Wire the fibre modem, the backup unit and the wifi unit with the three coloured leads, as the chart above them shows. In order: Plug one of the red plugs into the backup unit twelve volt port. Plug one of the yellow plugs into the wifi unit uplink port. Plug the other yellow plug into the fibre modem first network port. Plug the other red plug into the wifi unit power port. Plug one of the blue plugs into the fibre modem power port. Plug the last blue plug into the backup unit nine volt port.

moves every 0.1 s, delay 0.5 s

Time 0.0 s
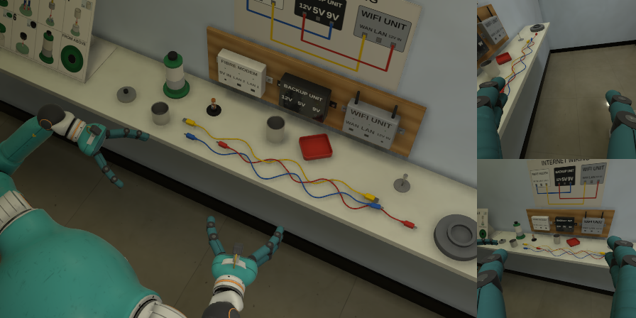C555 R503794414520523595598503478126t500425646i512574647m488574647e529840335 L427847498586542472460522411126t500575645i512426647m488426647e324876504

hold
Le493493500
Le482482500
Le477474500
L499501500e477471499
Le478471498
Le481470498
Rt500506500i500494500m500494500 L500499501499500500500t500494500i500506500m500506500e486474499
R502502501500499499500t500512500i500488500m500488500 L501497502497499499500t500488500i500512500m500512500e493486499
R503503503499497499500 L503495502494498498500t500488500i500512500m500512500
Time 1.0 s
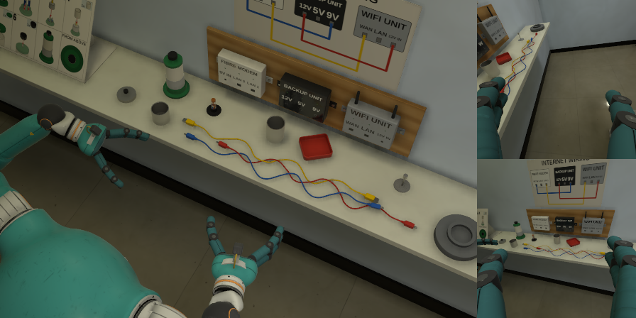C555 R503794414520523595598503478126t500425646i512574647m488574647e529840335 L427847498586542472460522411126t500575645i512426647m488426647e316866504

R505505505499496498500t500510499i500490499m500490499 L505494503491498498500t500490500i500511500m500511500
R506506506499495497500t500507500i500489500m500489500 L506491504488497497500t500493500i500511500m500511500
R508508507499494497500t500506500i500489500m500489500 L508488506485496496500t500495500i500511500m500511500
R509509508499493496500t500505500i500488500m500488500 L508486507483496495500t500495500i500511500m500511500
R510509508499492495500t500506500i500489500m500489500 L509484508483496495500t500494500i500511500m500511500
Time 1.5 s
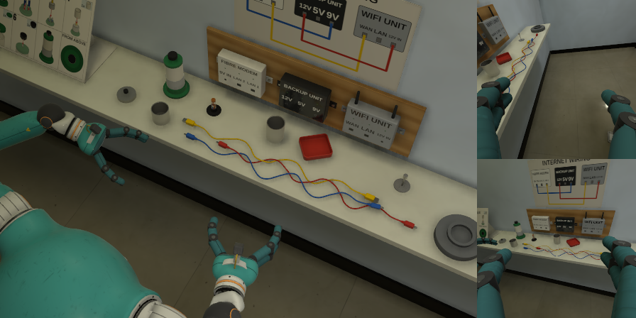C555 R503795414519523596598502480111t500435646i512563647m488563647e529842336 L427846498587539471462518409111t500565646i512437647m488437647e310855504

R509509508499492496500t500507500i500489500m500489500 L509483509483496495500t500493500i500511500m500511500
R509509508499493496500t500508500i500488500m500488500 L508483509482495495500t500492500i500511500m500511500
R509509509499493495500t500509500i500488500m500488500 L507483509482495495500t500491500i500512500m500512500
R509509509499492495500t500509500i500488500m500488500 L507482511483496495500t500491500i500512500m500512500
R510509508500493496500t500509500i500488500m500488500 L507482512483496495500t500491500i500512500m500512500
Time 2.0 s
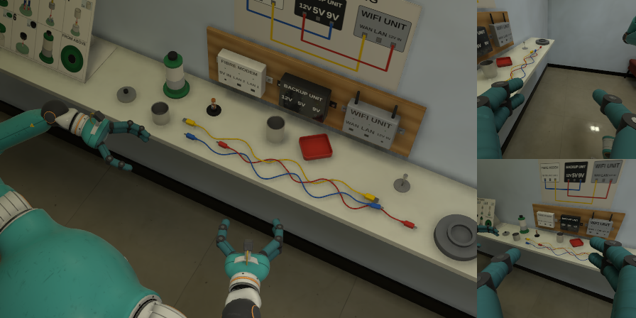C555 R508799418508524597600494493086t500445646i512548647m488548647e529850337 L431838501591524468468494405087t500556646i512452647m488452647e313859506

R510509508500493495500t500509500i500488500m500488500 L507483512482495495500t500491500i500512500m500512500e502498503
R509509508499493495500t500511500i500488500m500488500 L506482512482495495500t500489500i500513500m500513500
R509509509499493495500t500512500i500494500m500494500 L505482513482496495500t500488500i500506500m500506500
R509509509500493495500t500512500i500495500m500495500 L505482514483496495500t500488500i500506500m500506500
R509509509500493495500t500513500 L505482514483495495500t500487500
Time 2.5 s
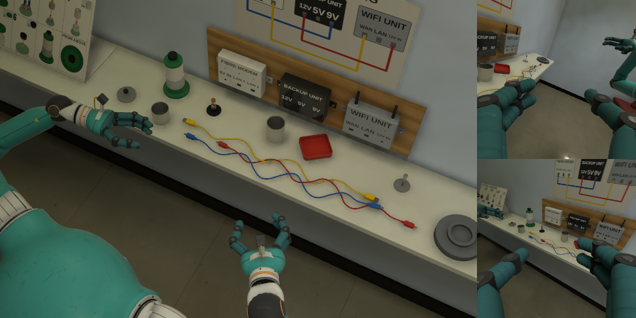C555 R513805423497526597599486507058t500457646i512531647m488531647e528858340 L436828507595506470474464410058t500543646i512468647m488468647e317861507

R510509508500493495500t500504499i500496499m500496499 L504482514482495495500t500496499i500505499m500505499
R510509508500493495500t500501500i500499500m500499500 L503483514482496495500t500498500i500501500m500501500
R509509509500493495500t500503499i500498499m500498499 L503484515483496495500t500496499i500502499m500502499
R509509509500494494500t500512497i500493498m500493498 L503484516483496495500t500488497i500506498m500506498
R509509509500494494500t500505500i500501500m500501500 L502484516482496495500t500496500i500499500m500499500
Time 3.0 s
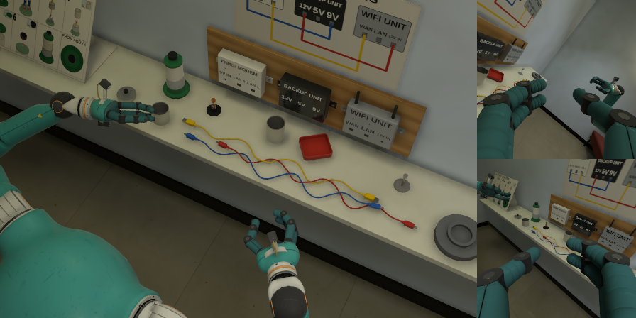C555 R517810428486527595595476521030t500473646i512520647m488520647e528862343 L439818515597489479477438425030t500527646i512480647m488480647e318859509

R509509509500493494500t500504499i500497499m500497499 L501485516482495495500
R509509509500493494500t500497501i500504501m500504501 L501486516482495495500
R510509509500494494500t500498501 L501486516483496495500
R510509508500495494500 L500488517483496495500
R509509509500494494500 L499488517482496495500
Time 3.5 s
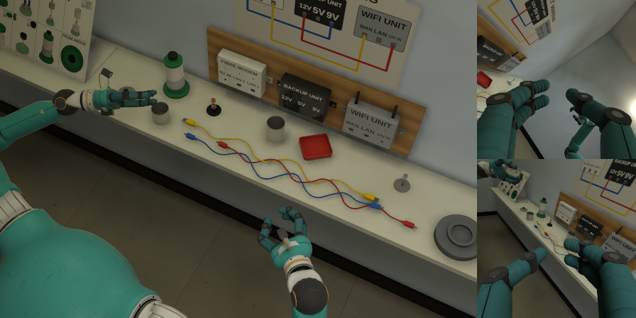C555 R522815433476530593588467533016t500483644i512515645m488515645e528864347 L441808523597475493475418448015t500517644i512485646m488485646e318854511

R509509509500494494500 L499490516482496495500
R509509509501495493500 L499491516483496495500
R509508509501495493500 L498491516483495495500
R509509509501495493500 L497492516482495495500
R509508509501495493500 L497493515482496495500
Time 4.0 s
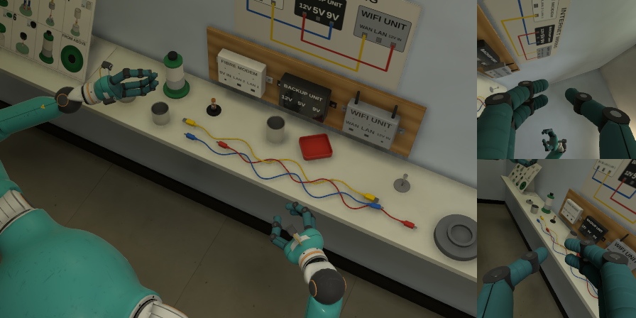C555 R527820438468533589579457544022t500480645i512519646m488519646e530865351 L441800533594467510470407477022t500520646i512481646m488481646e317845512

R508508509500496493500 L497495514483496495500
R508508509500497492500 L496496514483496495500
R508508508501497491500 L495497514482495495500
R507508508501497492500 L495498513482495495500
R507507508501498492500 L495499512483495494500
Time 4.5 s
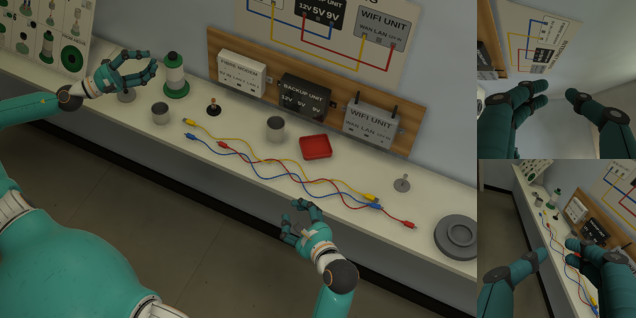C555 R532825443464536586568447551022t500480646i512519646m488519646e531864355 L440796542589465529462408506022t500520646i512481646m488481646e317835513

R507506508501499491500 L494500513483495494500
R506506507500500491500 L494502512483496495500
R505504506500501491500 L494502510483495495500
R503503506500502492500 L493503509483495494500
R502503505500502492500e500500502 L493504509483495494500
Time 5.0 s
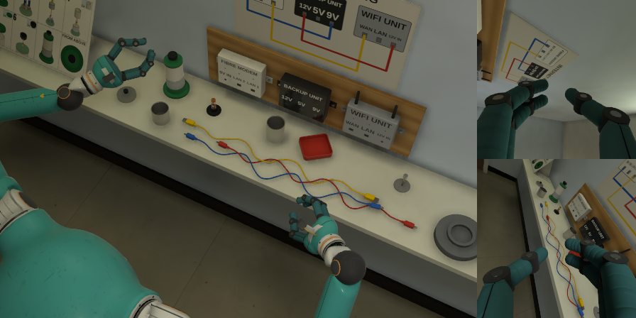C555 R536830447465541584555437554022t500480646i512519646m488519646e532863358 L438794550583470547452418532022t500520646i512481646m488481646e317828513

R502502504500503492500 L492506508483495494500
R502501504500504492500 L492506507483494494500
R501501503499505492500 L491507506483494494500
R499500503499506493500 L491508504483495494500
R499499502498506494500 L491508503483494494500
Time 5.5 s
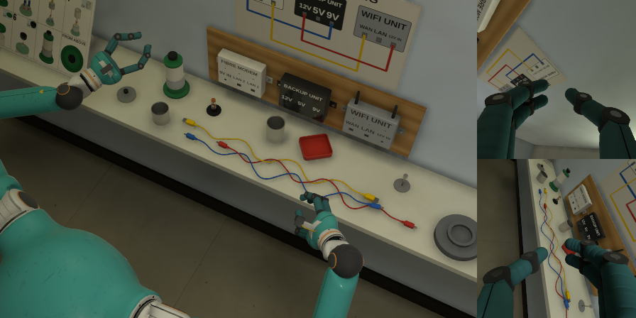C555 R539832451475547585544428553022t500480646i512519646m488519646e533862359 L434796557575481564440440553022t500520646i512481646m488481646e317824513

R499499501498505494500 L491509503484494495500
R498499501498506494500 L491510502483494494500
R498498501498506494500 L491510501483494494500
R498498501498506494500 L491511499484494494500
R498497500498507494500 L491511498484494494500
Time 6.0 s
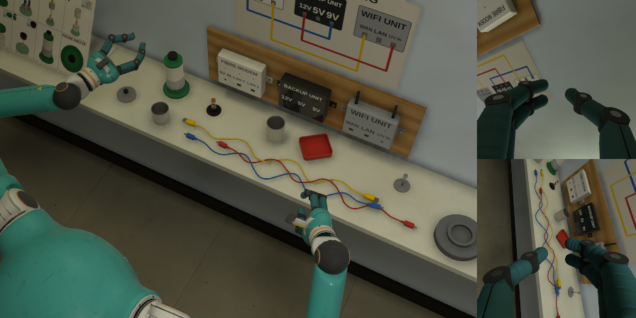C555 R540833452489551585539424551022t500480646i512519646m488519646e533860357 L429800560567494574429464561022t500520646i512481646m488481646e318822513

R497497500498507495500 L491512496483494494500
R497497500497507495500 L492512495483493494500
R497498500497507495500 L492512494484493493500
R497497500497507496500 L492512493484494493500
R496496500496506496500 L492512492484494494500
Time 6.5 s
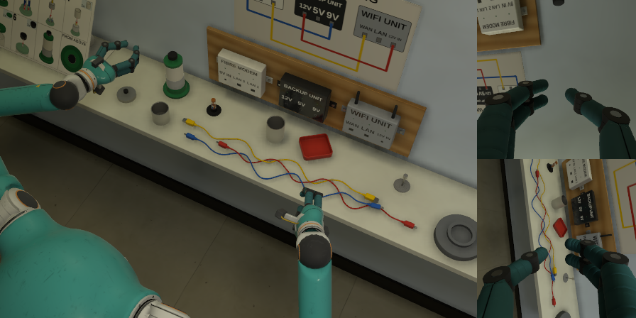C555 R539831453505555583537421550022t500480646i512519646m488519646e534855355 L424807560559513580420492560022t500520646i512481646m488481646e318822513

R497496499496506496500 L493512491483493494500
R497497499497507496500 L494512490483493494500
R497497500497507496500 L495512488483494494500
R496496499496507496500 L495511487484494494500
R496496499496507496500 L496511486484494494500
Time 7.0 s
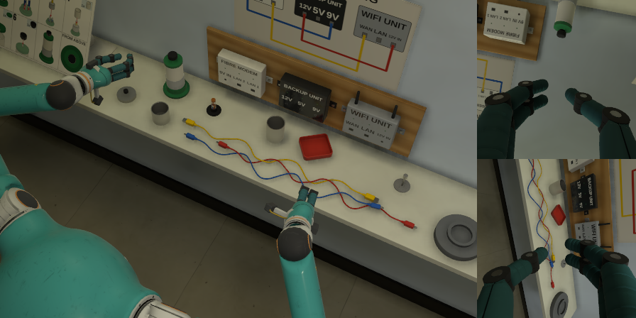C555 R538830452520559578536421550022t500480646i512519646m488519646e536846353 L419814556552532580414520548022t500520646i512481646m488481647e319822514

R496497500496507496500e502479504 L497511485484494494500
R497497499496507497500e501479506 L497510484484494494500
R498497499497506497500 L498508486486494495500
R498497499497504498500 L499506488489496496500
R499498499498503499500 L500505491491497497500
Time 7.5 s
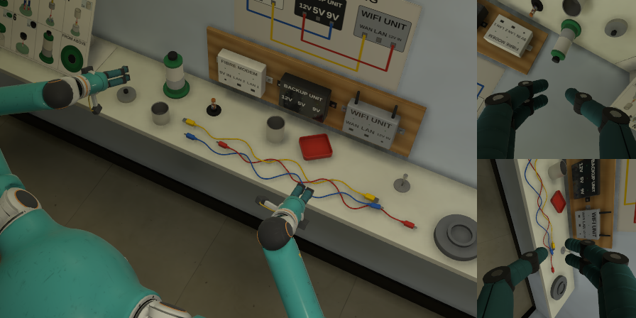C555 R536828452535562570537422551022t500480646i512519646m488519646e537834353 L416821549547550572413542527022t500520646i512481646m488481647e321823515

R499498499499502499500 L500503494494498498500
L500501497
hold
hold
hold
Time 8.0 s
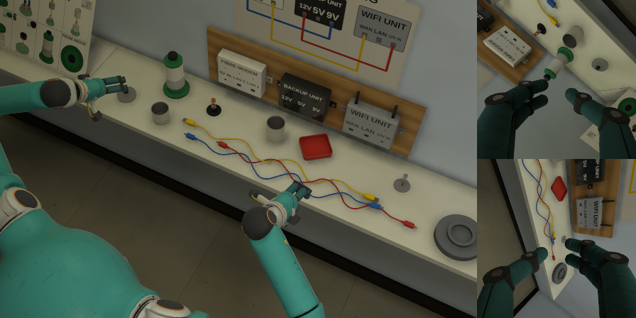C555 R535826451545564562538423551022t500480646i512519646m488519646e537826356 L415826542546563563416554508022t500520646i512481647m488481647e323824516

B503498501
B509494503
R502501501 B516488505
B524483507
B532478510
B538474512
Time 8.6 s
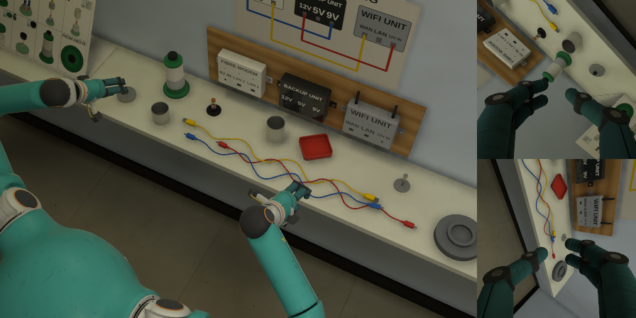C555 R535826451546564562538423552022t500480646i512519646m488519646e538825357 L415826541546564562416555506022t500520646i512481647m488481647e323824517

B543470513
B547468514
R501501500500501500500 B549466515
B550465516
B550465515
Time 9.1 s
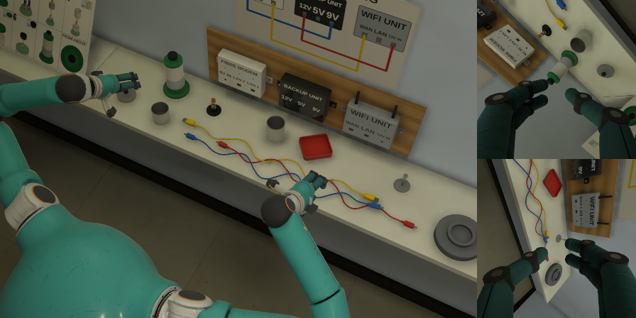C555 R550826461544564563536423553022t500480646i512519646m488519646e555825367 L427826547544564563416555503022t500520646i512481647m488481647e336824520

B549466515
B547468514
B543471513
B538474512
B532478510
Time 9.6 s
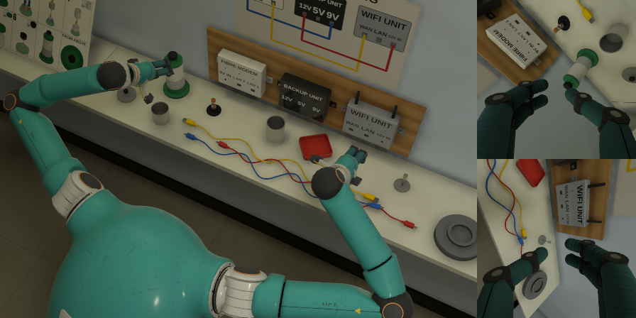C555 R577826481540564565534423554022t500480646i512519646m488519646e588825387 L449826560540564565416554499022t500520646i512481647m488481647e360824527

B525483508
B518487506
B510493503
hold
hold
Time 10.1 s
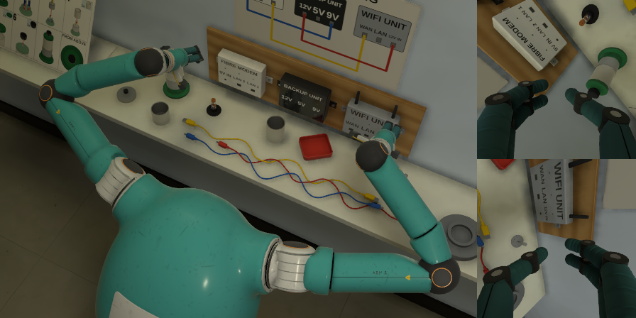C555 R599826499537564567531423556022t500480646i512519646m488519646e614825405 L468826571537564567416554495022t500520646i512481647m488481647e380824534

R497503499498500501500t500499500 L500503497499499501500t500499500 B500500500
R499509499496500502500 L504508495497497502500i500501500m500501500
R499516499493501504500 L509516491494495504500
R496522497489501505500 L510522485492492506500e525499519
R494527497487501506500 L510526482490490507500e529494519
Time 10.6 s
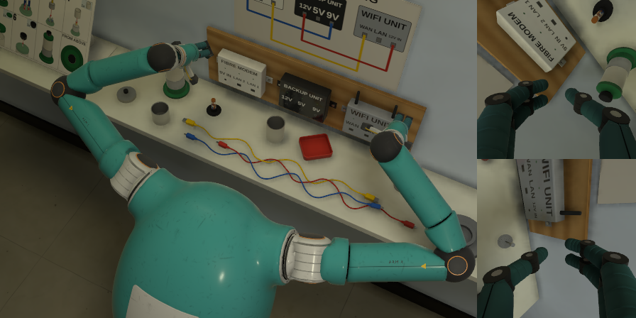C555 R603826503536564568530423556022t500480646i512519646m488519646e619825410 L471826574536564568416554494022t500520646i512481647m488481647e384824536

R494530497486501507500 L512528481488489507500e530492518
R493531497485501507500e500500511 L513529481487489506500e530492516
R493531497485501508500e500497509 L512528482487489505500e528493512
R494530496485501508500e500498509 L510528482487488504500e525496510
R494531496485501507500e500502511 L510528482487488503500e523496508
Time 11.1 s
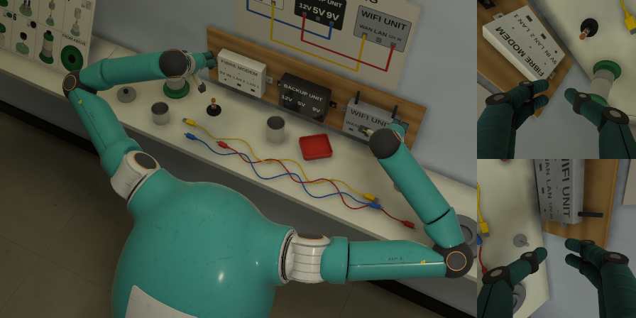C555 R601836501532577556537436567023t500479646i512519646m488519646e620827414 L475836567522575563414545477020t500519646i512482646m488482646e395823543

R494531497486501507500e500504512 L511528483487488502500e518495505
R493531497486501508500e499504512 L511527483486488501500e515493505
R494531497485501508500e499507514 L510526483486488500500e513493503
R494531497485501507500e499507514 L509526484487487499500e510496502
R494529497487501507500e498505513 L509527484487487499500e509502504
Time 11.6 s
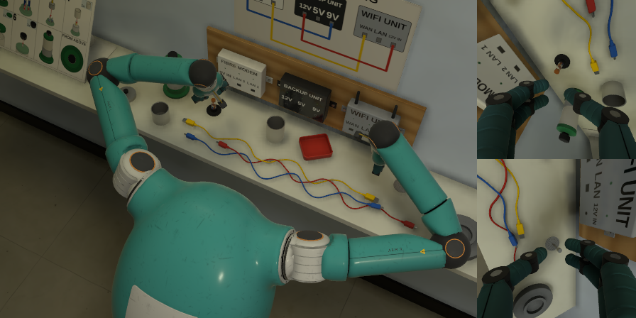C555 R597854499520593531546463581023t500479646i512519646m488519646e620827420 L480852557502589545419528449020t500519646i512482646m488482646e410820550

R495524498489501506500e499507510 L509526485488488498500
R496518498492500504500e499508508 L509523486489489497500
R498511499495500503500 L507520488490490497500
R499506499 L505515491493493498500
R500502500499500500500 L503509495496495499500
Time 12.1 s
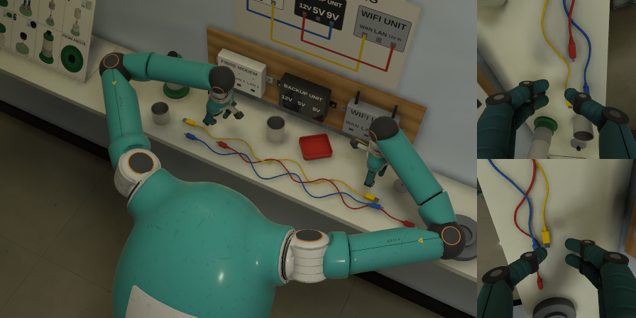C555 R593871497507600504551493586023t500479646i512519646m488519646e620830427 L486867547494598520434511426020t500519646i512482646m488482646e417818552

L501504497
L500501499
hold
hold
R499506499500499500500 L500505499
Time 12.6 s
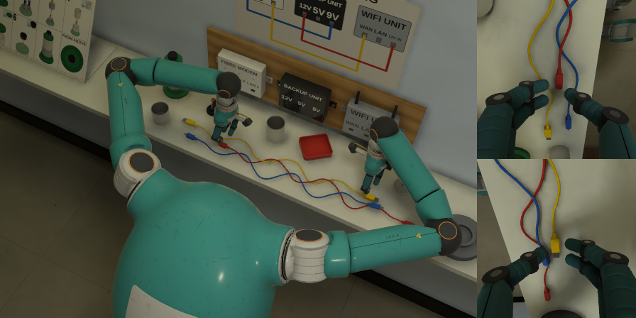C555 R592877496502600495551503586023t500479646i512519646m488519646e619833430 L489877541495600503447500415020t500519646i512482646m488482646e419824553

R499512498500498500500 L500511498
R499518498500498500500 L501516498
R499521498500498500500 L501518498
R499518498 L501516499
R500513499t500504500i500496500m500496500 L500512500t500495500i500504500m500504500
R500508500t500505500 L500508500i500505500m500505500
